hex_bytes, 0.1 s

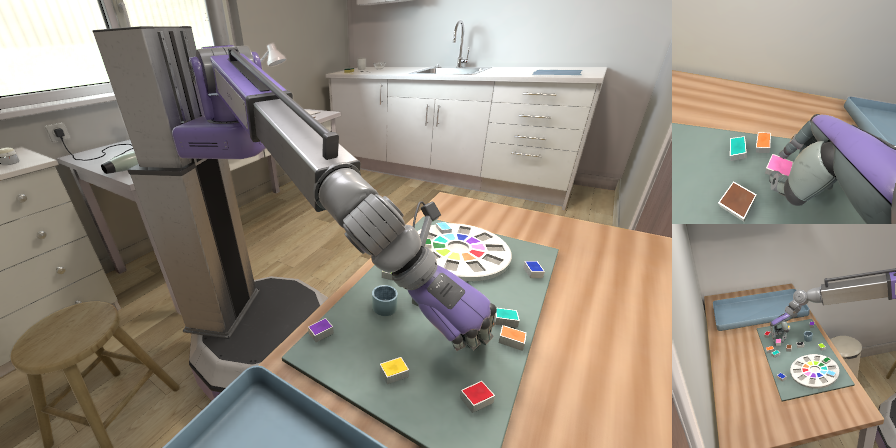R 187 404 386, 35 89 27, 60 0 -80, 4, tips 15 31 122, 16 65 123, 7 34 82, -9 31 75, -17 31 66. Base. Camera 1245, -3 48 88, 100 6 0

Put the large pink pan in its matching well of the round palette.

86D7E57B97EE803829FFF8008008008008008008008077F48008008008037FD7F4800800800
